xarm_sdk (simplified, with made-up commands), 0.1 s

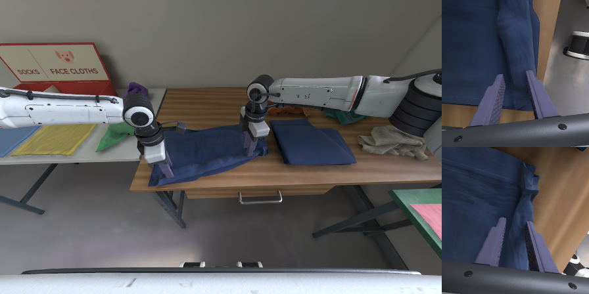R 525 -108 818, 0 0 -100, -97 -25 0, 32. L 430 190 818, 0 0 -100, -95 -30 0, 36. Base. Head 0 50. Camera 147 0 1282, 64 0 -77, 0 -100 0
right.set_servo_cartesian([524.9, -107.6, 818.1, -180.0, 0.2, -75.6])
right.set_gripper_position(214)
left.set_servo_cartesian([429.6, 189.9, 818.1, -179.9, 0.0, -72.7])
left.set_gripper_position(242)
base.move(0.0, 0.0, 0.0)
head.move(0.0, 49.9)

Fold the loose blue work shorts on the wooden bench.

right.set_servo_cartesian([524.9, -107.6, 805.1, -179.9, 0.2, -75.8])
left.set_servo_cartesian([429.6, 189.9, 805.1, -179.9, 0.0, -72.7])
